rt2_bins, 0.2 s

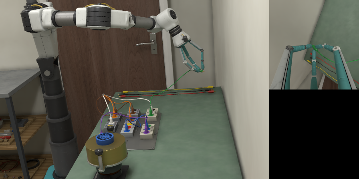R 786 -237 168, 46 -12 -88, -84 28 -47, 13, tips 0 -15 199, 9 7 199, -11 5 198. Base. Camera 516 -1955 664, -3 95 -31, 99 0 -11

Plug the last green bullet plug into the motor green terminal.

0 146 147 123 123 112 154 255 128 128 128 128 128 128 128 128 128 128 128 128
